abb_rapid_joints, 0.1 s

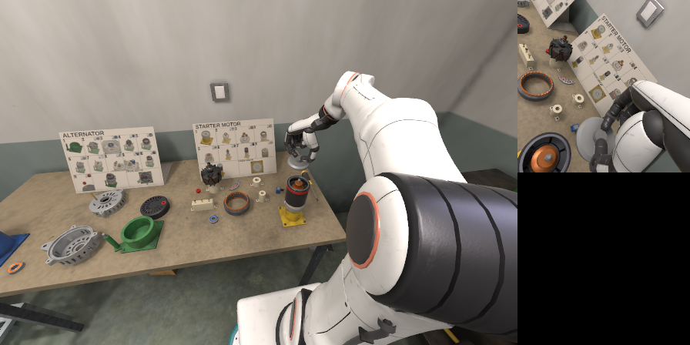R joints 25 -5 101 6 77 -82, 533 -110 252, -6 -5 -100, 88 46 -8, 7, tips 25 44 155, 26 82 157, 9 64 89, -14 61 80, -31 60 72. Torso joints 430. Base. Camera 24 141 655, 74 -13 -66, -17 -98 0
MoveAbsJ [24.8,-5.2,100.9,5.6,76.8,-82.0], vmax, fine, tool0;
g_MoveTo 7.3;
Set_thumb [24.7,44.3,155.4];
Set_index [26.5,82.0,157.0];
Set_middle [9.3,63.8,89.0];
Set_ring [-14.2,60.8,79.6];
Set_little [-31.2,59.7,72.3];
Set_torso [430.0];
Set_base [0.0,0.0,0.0];

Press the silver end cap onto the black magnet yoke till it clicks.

MoveAbsJ [26.6,-10.5,103.2,3.2,85.1,-88.8], vmax, fine, tool0;
g_MoveTo 0.0;
Set_thumb [26.4,58.9,148.9];
Set_index [28.6,68.0,149.4];
Set_middle [9.3,63.2,89.1];
Set_ring [-14.4,61.2,79.3];
Set_little [-30.6,59.6,72.4];
Set_base [-0.1,0.0,0.0];
